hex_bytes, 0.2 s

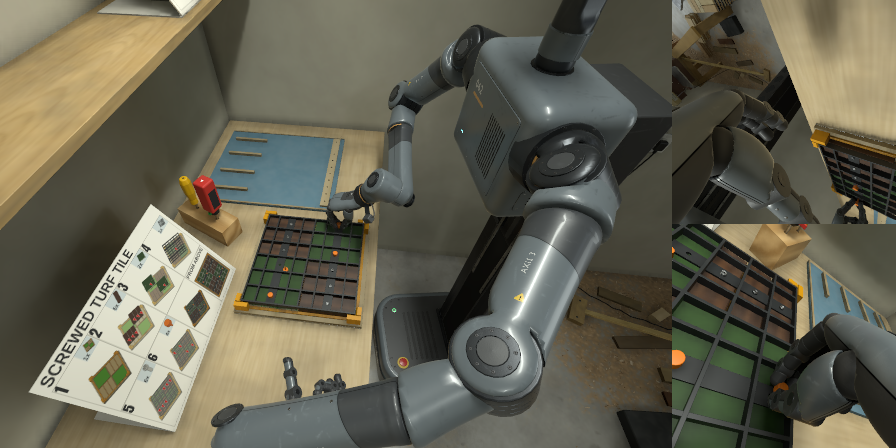R 10 802 659, -3 100 2, -93 -4 38, 4, tips 17 37 124, 25 58 125, 6 58 124, -14 43 56. L -48 689 192, -2 24 97, -77 -63 14, 94, tips 17 8 123, 29 -101 125, 6 -103 125, -13 -40 67. Base. Camera 1726, 0 77 63, 100 0 0

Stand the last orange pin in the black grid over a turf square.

80180383A800800800FFF800800800800800800800800800800800800800800800800800800058800800800800800800800800800800800800800800800
